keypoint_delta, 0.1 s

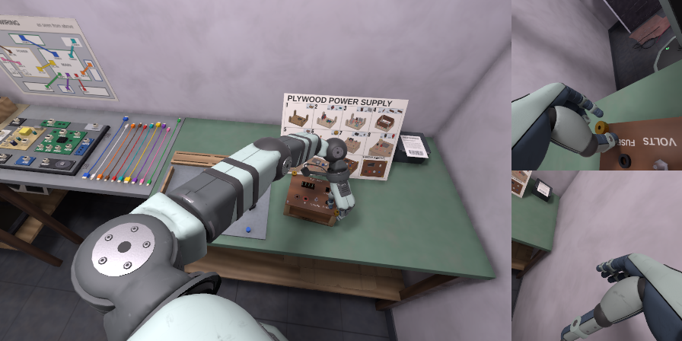R 520 214 -184, 0 100 0, 69 0 73, 81, tips 13 -10 103, 18 89 104, 3 90 105, -11 90 102. L 243 669 358, 2 100 -3, -35 4 93, 18, tips 12 -17 104, 12 -58 106, 5 -36 63, -8 -34 55. Base. Head 43 52. Camera 764, 0 79 62, 100 0 0

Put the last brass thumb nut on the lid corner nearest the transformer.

R500500500 L500499500501500496498500505t500499500i500499500m500500500r500500500 B500500500
